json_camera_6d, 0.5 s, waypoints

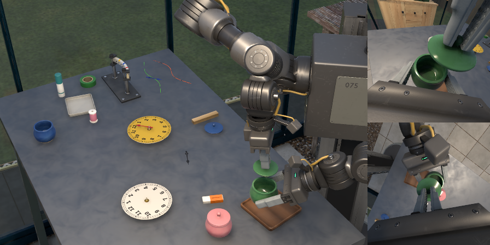R 211 101 1477, 16 80 58, -26 60 -75, 10. L 207 186 1524, -84 32 44, 18 -61 78, 73. Camera 1244, -3 -79 -61
{"right": {"position": [0.211, 0.101, 1.477], "rotation": [0.952, 0.033, -0.305, -0.262, 0.602, -0.754], "gripper": 0.010}, "left": {"position": [0.207, 0.186, 1.524], "rotation": [-0.514, -0.728, -0.453, 0.176, -0.607, 0.775], "gripper": 0.073}}

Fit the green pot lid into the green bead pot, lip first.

{"right": {"position": [0.208, 0.125, 1.478], "rotation": [0.951, 0.030, -0.309, -0.265, 0.596, -0.758], "gripper": 0.000}, "left": {"position": [0.207, 0.184, 1.525], "rotation": [-0.514, -0.729, -0.452, 0.177, -0.606, 0.775], "gripper": 0.063}}
